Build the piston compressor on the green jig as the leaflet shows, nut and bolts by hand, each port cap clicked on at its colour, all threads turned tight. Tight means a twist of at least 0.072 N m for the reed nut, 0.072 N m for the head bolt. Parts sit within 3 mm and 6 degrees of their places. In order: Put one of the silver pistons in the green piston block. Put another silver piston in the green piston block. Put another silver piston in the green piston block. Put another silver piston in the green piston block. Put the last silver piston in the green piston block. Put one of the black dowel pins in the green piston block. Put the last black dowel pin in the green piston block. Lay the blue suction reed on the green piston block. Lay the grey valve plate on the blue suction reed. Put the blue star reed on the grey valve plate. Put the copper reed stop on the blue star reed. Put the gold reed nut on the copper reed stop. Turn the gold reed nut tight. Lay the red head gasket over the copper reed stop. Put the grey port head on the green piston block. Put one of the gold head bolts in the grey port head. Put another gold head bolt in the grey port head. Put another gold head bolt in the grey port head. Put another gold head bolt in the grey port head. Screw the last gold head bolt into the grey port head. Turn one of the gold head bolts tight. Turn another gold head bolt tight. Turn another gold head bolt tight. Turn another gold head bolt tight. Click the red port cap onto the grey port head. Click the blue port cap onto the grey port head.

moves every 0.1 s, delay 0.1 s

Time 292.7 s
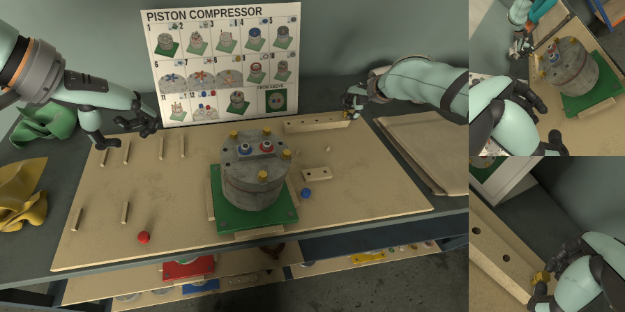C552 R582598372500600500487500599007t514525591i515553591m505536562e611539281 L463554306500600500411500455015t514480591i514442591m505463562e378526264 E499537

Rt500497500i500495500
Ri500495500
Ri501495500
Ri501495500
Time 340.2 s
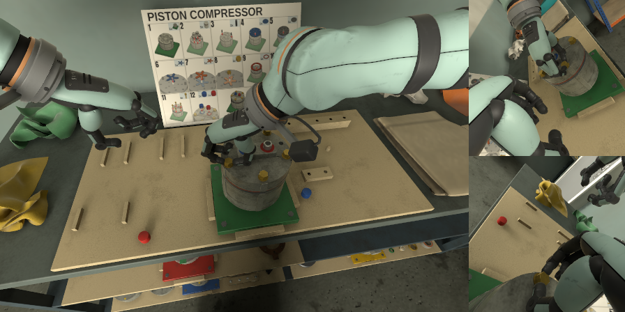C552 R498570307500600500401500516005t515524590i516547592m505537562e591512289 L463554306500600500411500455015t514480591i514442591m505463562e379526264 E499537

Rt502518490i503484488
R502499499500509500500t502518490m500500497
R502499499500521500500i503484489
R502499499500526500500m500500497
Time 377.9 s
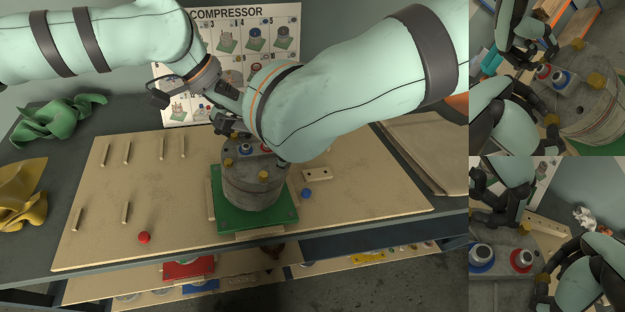C552 R524570311500600500547500588005t513526590i515549592m505537557e577491282 L501570323499600500400499503005t515474590i516450590m506463558e415524294 E499537

R501499500501448500500i500501500m500500503 L499498498501448500500t499500500i499498501m500500503
R501499500500449501500t501505500m500500505 L499498498501449500500t500495500m500500504
R501499500500449501500t501504501 L499497498500449500500t500499500
R500499500501461501500t501502500 L499497499501461500500t500498499i500502499e526470492
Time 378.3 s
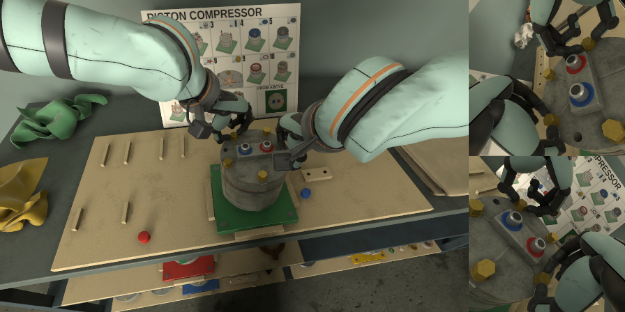C551 R524570311501600500462501592005t514526591i515551592m505537562e605510278 L500570323500600499434499425006t514473591i515447591m506464562e418500286 E499537

R500498501501481501500i500497499m499500500 L500498500502481500500t501496498i501505498m500500498
R499499500500508501500t501503498i501495498m500500497 L499499500501508500500t501494497i501506497m500500497
R499499499499535501500t501505497i501494497 L500499500499535500500e477529509
R498499498499549500500m500500497 L500499500500549500500t501493497i501504499m500500497e473545514
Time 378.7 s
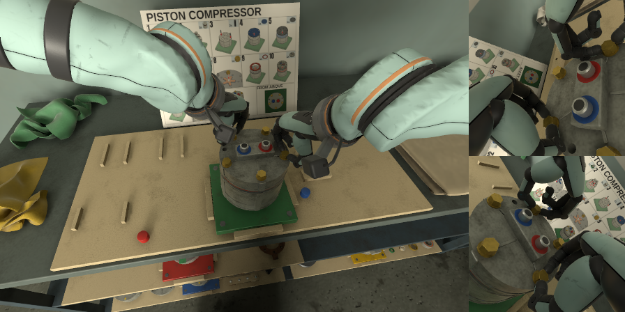C551 R524570312500600500461500592004t515527590i516549591m505537561e606512277 L500570323500600500434499425004t515473590i515451590m506463560e419498285 E499537

R498498498500553499500t501506498i501494498m500500497 L500499501500553500500
R499498498501552499500i501494498 L501499500500552500500m500500497
R500498498501551499500m500500497 L501499499500552499500
R500498498500540499500t501503499i500497499m500500499 L501499499499540498500t500497499i500502499m500500499
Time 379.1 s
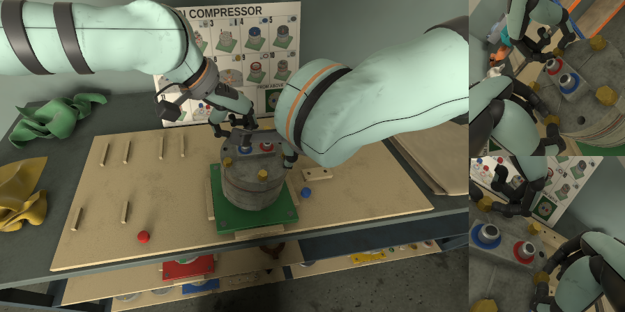C552 R524569311499600500537501593004t513526590i516549591m505537557e587498283 L501569323498600500400498492003t516473590i516451590m506463556e412517291 E499537

R499498499500519499500t501500500i500500499m500500501 L501499499499520498500t500501500i500501499m500500501
R499498499501505499500t501499500i500501500m500500502 Li500500499
Rt502498500i500502500 Lt499502500i500499500
Rt501497500i500502500 Lt499502500i500498500m500500501
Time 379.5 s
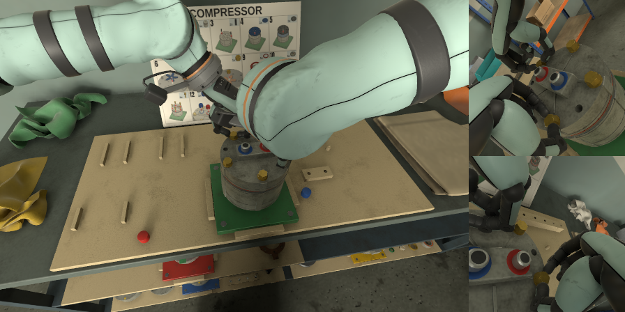C552 R524569310500600500560500580005t512525590i516550591m505537558e575491282 L501569323500600500402500520005t516474590i516450590m506463557e415525295 E499537

Rt501496500i500503499 Lt499503500i500497500
hold
Rt501500500i499504500m500500502 Lt500501500i500498500m500500501
Rm500500503 Li499498501m500500503
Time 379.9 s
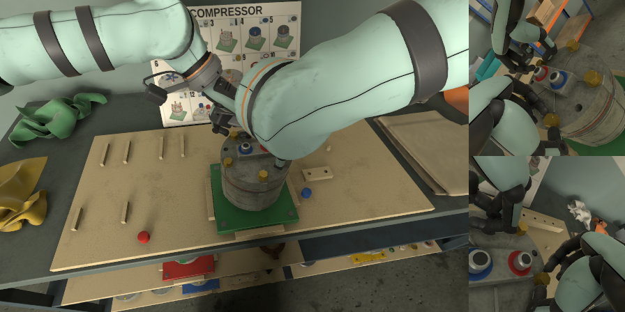C552 R524569310500600500561500580011t513521590i516553591m505537558e575491282 L501569323500600500402500520010t515477590i515447590m506463558e415525294 E499537

Rm500500503 Lt499500500i499498501m500500504
Rm500500502
hold
Rm500500501 Li500499500
R500499499500488500500 L500498499500488501500
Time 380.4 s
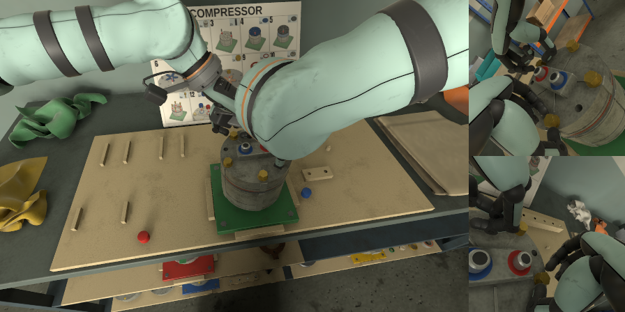C552 R524569310500600500561500580011t514523590i515555591m505537561e575491282 L501569323500600500402500520011t514477590i515445591m506464562e415525294 E499537

R500499500499466500500 L500499499500466501500m500500501
R501499499499452500500 L500498499501451500500e491461484
R502499499500448501500 L500497498501448500500
R502499500500447501500 L500498497501448500500
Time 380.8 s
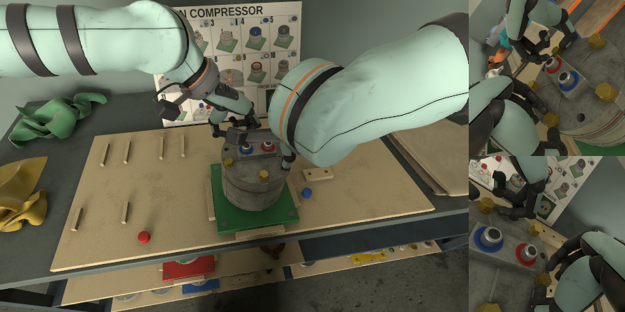C552 R524569311501600499521501598011t514523590i515555591m505536562e589499282 L501570323499600500403499475011t514477590i515444591m506464562e412515290 E499537

R501499500500447501500 L499498498501447500500
R500498501501459501500 L499497500501459499500
R499498501501480502500 L499498500501480499500
hold
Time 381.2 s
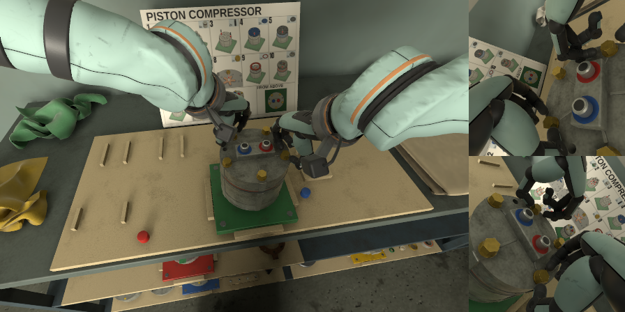C552 R524569311501600500450500587011t514523590i515555591m505536562e607513277 L500569323500600499444500417011t514477590i515444591m506464562e420497285 E499537

hold
Rt500505500i500496500 L499498499t500495500i500505500
hold
Rt500501500i500496500
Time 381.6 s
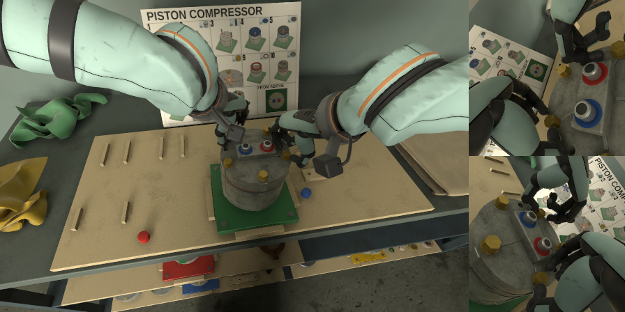C552 R524569311500600500446500584010t514523590i515555591m505536562e609514276 L500569323501600500448500414010t514476590i515445591m506464562e422497284 E499537

Rt501498500i501495501 Lt500502500i500505500
hold
Ri500495500 Li501505500
Rt500503499i500497498 Li501505500
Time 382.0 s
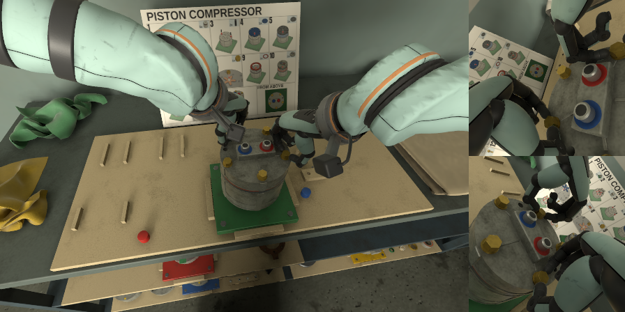C552 R524569312499600500446500584007t514524591i515550592m505536562e609514276 L500569323501600500448500414006t514476591i515451592m506464562e421497285 E499537

Rt500509496i501494495m500500498 Lt501497499i501502499
Rt501509496i502493495m500500497 Lt501489496i501508495m500500498
Rt501509497i502492496 Lt502483492i503514490m500500497
Rm500500497 Lt502482490i504515488
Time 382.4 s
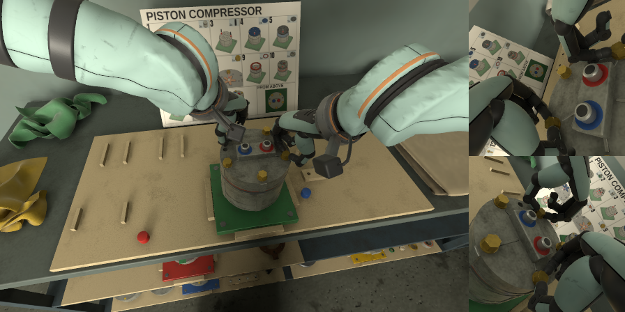C552 R524569311500600500446500584004t514526590i516548591m505537560e609514276 L500569323500600500448500414004t514475590i515453591m506464562e421497284 E499537

Rt501511495i501490494 Lt502481490i504517488m500500497
Rt501512494i501488492m500500497 Lm500500497
Ri502488493 Li504518487
Rt502508496i502492495m500500497 Lm500500497
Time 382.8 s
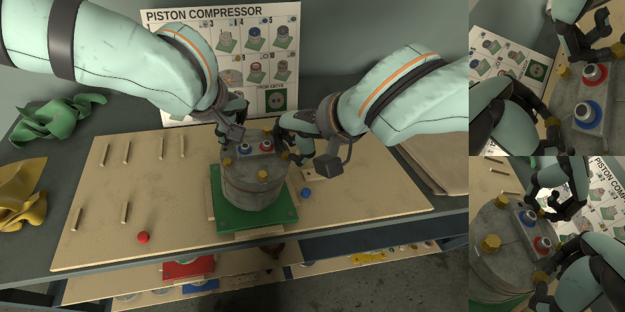C552 R524569311499600500446500584004t514526590i515548592m505537557e609514276 L500569323500600500448500414004t514474591i515453592m506463558e421497284 E499537

Rt502510495i502490494
R499499498500511499500t502508496i502492495m500500498 L500499498500511501500
R500499497500530499500t502510495i502490494m500501498e477482511 L500499498500531501500t503481489m500500498
R499499497500543500500t502509496i502491495 L500499498500544500500
